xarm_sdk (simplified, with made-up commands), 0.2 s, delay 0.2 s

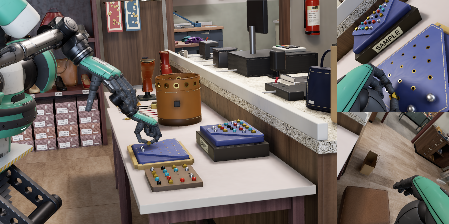R 409 -125 330, 0 0 -100, 100 0 0, 96, tips 15 -12 123, 21 106 124, 4 106 125, -13 107 122, -28 104 102. L 356 577 41, -1 -1 -100, -95 -32 1, 4, tips 18 -33 107, 18 -58 109, 7 -46 62, -10 -43 56, -22 -42 51. Camera 790 -1491 590, -16 97 -20, 99 16 -6
right.set_servo_cartesian([408.7, -125.5, 329.5, -179.9, 0.0, 90.0])
right.set_gripper_position(850)
right.move_thumb(14.9, -12.0, 123.1)
right.move_index(21.1, 105.6, 124.2)
right.move_middle(3.9, 106.3, 125.3)
right.move_ring(-12.5, 106.7, 121.6)
right.move_little(-28.2, 104.3, 102.2)
left.set_servo_cartesian([355.5, 577.2, 41.5, 179.3, -0.7, -71.1])
left.set_gripper_position(31)
left.move_thumb(17.9, -33.2, 106.5)
left.move_index(18.2, -57.8, 108.7)
left.move_middle(6.7, -45.5, 62.4)
left.move_ring(-10.0, -43.1, 55.6)
left.move_little(-22.0, -42.0, 50.7)

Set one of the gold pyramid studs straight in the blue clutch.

right.set_servo_cartesian([408.7, -125.8, 329.5, -180.0, 0.0, 90.1])
left.set_servo_cartesian([356.3, 576.4, 39.2, 179.3, -0.5, -71.1])
left.set_gripper_position(0)
left.move_thumb(17.6, -38.8, 104.0)
left.move_index(19.5, -50.9, 105.0)
left.move_middle(6.8, -45.6, 62.3)
left.move_ring(-10.2, -43.3, 55.5)
left.move_little(-21.6, -42.0, 50.6)
